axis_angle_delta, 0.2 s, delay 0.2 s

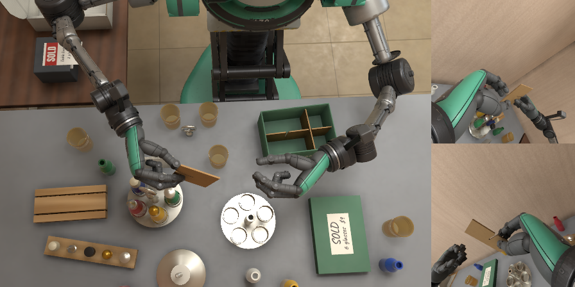R 577 -217 356, 37 91 -22, 93 -37 3, 0, tips 15 40 124, 24 54 125, 7 54 125, -10 42 56, -22 41 51. L 580 -50 382, -26 -97 1, -97 26 -1, 15, tips 15 -32 124, 24 -62 125, 7 -62 126, -10 -40 66, -22 -39 60. Base. Camera 758 -156 1182, -28 2 -96, 4 100 1

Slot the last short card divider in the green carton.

right position: -2.6 6.0 2.2; rotation: 0.87 -0.14 0.47 13.6; thumb: 0.1 1.3 -0.5; index: -0.2 -0.7 -0.3; middle: -0.1 -0.7 -0.3; ring: 0.0 0.0 0.0; little: 0.1 0.0 0.1
left position: 0.0 0.0 0.0; rotation: -0.44 0.05 -0.90 0.1; gripper: 1.5; thumb: 0.0 0.0 0.0; index: 0.0 0.1 0.0; ring: -0.1 0.0 0.0; little: 0.0 0.0 0.0
base: 0.0 0.0 0.0
